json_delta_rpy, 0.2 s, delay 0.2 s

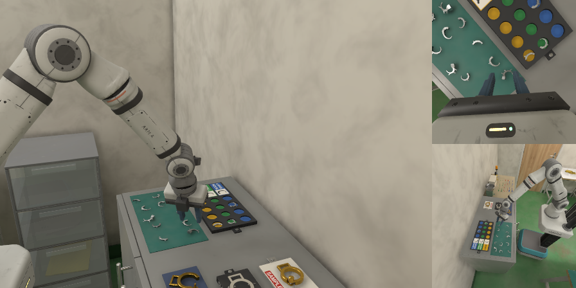R 567 292 53, 16 31 -94, 90 -44 1, 40. Base. Camera 449 -590 599, 20 92 -34, 98 -20 2

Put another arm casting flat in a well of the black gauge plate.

{"arm": {"position": {"x": -24.8, "y": -6.3, "z": -9.5}, "rotation": {"roll": 0.0, "pitch": -0.1, "yaw": -2.8}}}
